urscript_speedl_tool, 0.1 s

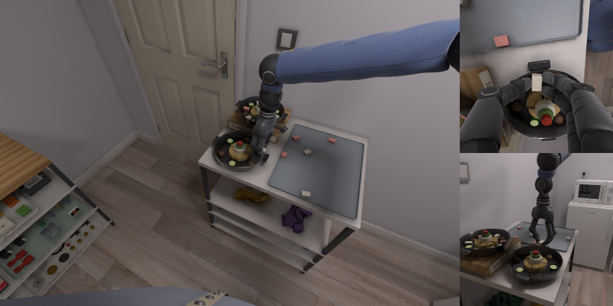R 139 651 614, 0 100 0, -62 0 -78, 17, tips 0 -19 176, 15 19 178, -15 21 178. Camera 738, 0 75 67, 100 0 0

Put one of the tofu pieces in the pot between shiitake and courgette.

speedl(in_tool([-0.026, 0.028, 0.009, 0.00, 0.00, 0.00]), a=5)
rq_move(252)
set_thumb([0.000, 0.000, 0.000])
set_index([0.000, 0.000, 0.000])
set_middle([0.000, 0.000, 0.000])
